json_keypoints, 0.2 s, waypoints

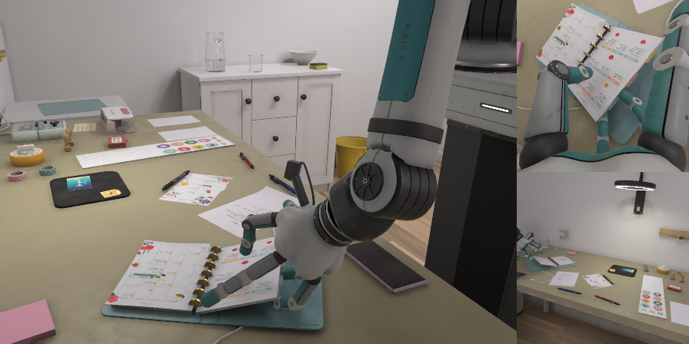R 533 97 60, 28 -64 -72, -54 51 -67, 60, tips 0 -38 146, 112 -36 130, 23 29 147, -23 32 147, -112 -37 130. Camera 774 603 418, -38 -85 -35, -91 41 1
{"arm": {"points": [499.6, 174.4, 145.7, 554.5, 76.9, 86.7, 511.5, 118.0, 33.0], "thumb": [0.0, -38.2, 146.4], "index": [111.7, -36.2, 130.3], "middle": [22.7, 29.2, 146.5], "ring": [-22.6, 31.8, 146.5], "little": [-112.4, -36.6, 129.5]}}

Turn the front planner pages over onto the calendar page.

{"arm": {"points": [483.7, 156.4, 151.3, 555.3, 71.9, 90.6, 515.9, 114.0, 36.8], "thumb": [0.0, -37.9, 146.3], "index": [113.4, -37.2, 128.5], "middle": [22.3, 30.4, 146.6], "ring": [-21.9, 30.6, 146.1], "little": [-112.6, -36.7, 129.3]}}
